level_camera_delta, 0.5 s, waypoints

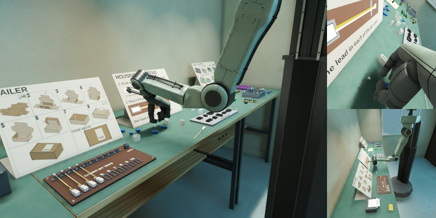R -33 349 1015, -1 100 0, 67 1 74, 2, tips 22 41 129, 24 72 131, 8 52 89, -13 48 80. Base. Camera 1157, 0 26 96, 100 2 0

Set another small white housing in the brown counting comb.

R487522516500500500499t500499500i500500500m500500500r500501499 B500500500
